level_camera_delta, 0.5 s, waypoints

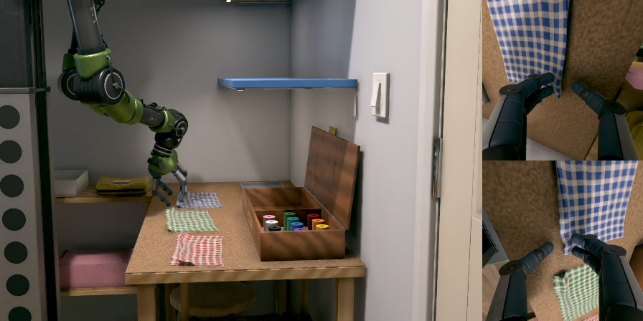R -213 384 1872, 31 95 2, 95 -31 8, 26, tips 0 -23 145, 12 21 146, -12 21 146. L -229 385 2059, 31 95 3, -95 31 -8, 27, tips 0 23 146, 12 -21 146, -12 -21 147. Base. Camera 410, 0 14 99, 100 1 0

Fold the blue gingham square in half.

R496478500499500510501t500500500i500500500m500500500 L496478500499500510501t500500500i500500500m500499500 B500500500
